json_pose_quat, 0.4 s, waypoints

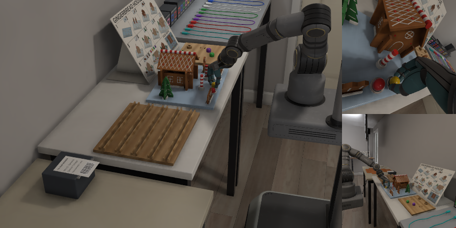R 403 10 872, 0 0 -100, 70 -71 0, 16, tips 13 25 105, 18 55 106, 3 53 105. Base. Camera 104 1679 1734, 24 -83 -51, -96 -26 -2
{"arm": {"position": [0.403, 0.010, 0.872], "rotation": [0.001, -0.925, -0.379, 0.000], "gripper": 0.016, "thumb": [0.013, 0.025, 0.105], "index": [0.018, 0.055, 0.106], "middle": [0.003, 0.053, 0.105]}, "base": [0.000, 0.000, 0.000]}

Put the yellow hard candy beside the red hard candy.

{"arm": {"position": [0.402, 0.009, 0.867], "gripper": 0.002, "thumb": [0.012, 0.030, 0.104], "index": [0.017, 0.052, 0.105], "middle": [0.003, 0.052, 0.104]}}
